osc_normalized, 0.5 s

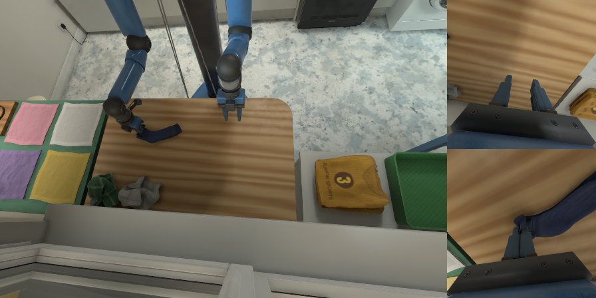R 453 -267 187, -2 -10 -99, 23 97 -11, 6. L 445 200 319, 24 -1 -97, 1 100 0, 41. Base. Camera 812 276 1028, -31 -14 -94, -8 99 -12

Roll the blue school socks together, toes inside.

[0.023, 0.095, 0.009, -0.430, 0.084, 0.039, 1.00, 0.000, 0.000, 0.000, 0.000, 0.000, 0.000, 0.14, 0.000, 0.000, 0.000]
